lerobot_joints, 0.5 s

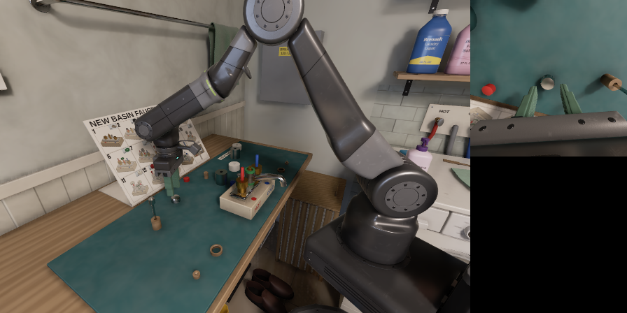R joints -46 48 73 0 59 -3, 504 365 61, 0 0 -100, -76 65 0, 39. Torso joints 485. Base. Camera -89 521 441, 76 -50 -42, -55 -83 0
{"j1.pos": -45.9, "j2.pos": 47.7, "j3.pos": 72.9, "j4.pos": 0.0, "j5.pos": 59.2, "j6.pos": -3.3, "grip.pos": 35, "t1.pos": 485.1, "forward.pos": 0.0, "left.pos": 0.0, "turn_left.pos": 0.0}

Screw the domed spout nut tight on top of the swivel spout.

{"j1.pos": -45.7, "j2.pos": 50.7, "j3.pos": 74.2, "j4.pos": 0.0, "j5.pos": 55.0, "j6.pos": -3.5, "grip.pos": 35, "t1.pos": 485.1, "forward.pos": 0.0, "left.pos": 0.0, "turn_left.pos": 0.0}
